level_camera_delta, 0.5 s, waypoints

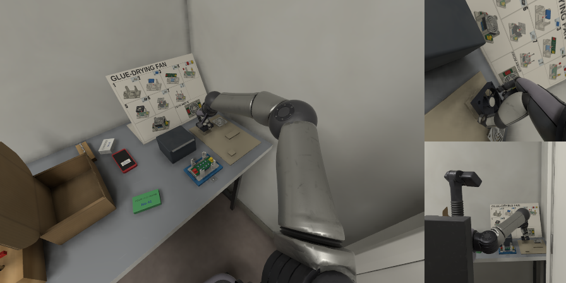R -33 465 594, 18 97 16, -66 0 75, 36, tips 13 9 105, 13 78 107, 5 37 54, -9 35 49. Base. Head -27 44. Camera 513, 0 70 72, 100 0 0

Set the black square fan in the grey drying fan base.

R546469395500500500485t500508500i500494501m500501499r500500499 B500500500
